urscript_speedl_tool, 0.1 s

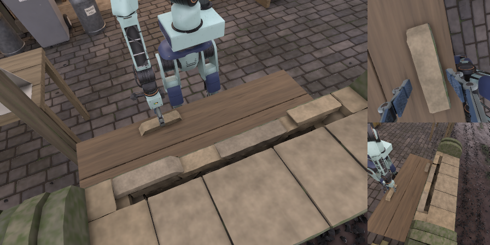R -207 850 646, 0 100 -1, -38 1 92, 78. Base. Camera 919, -8 81 58, 100 10 0

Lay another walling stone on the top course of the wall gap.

speedl(in_tool([-0.001, 0.000, 0.035, 0.00, 0.00, 0.00]), a=5)
rq_move(112)
set_base([0.000, 0.000, 0.00])
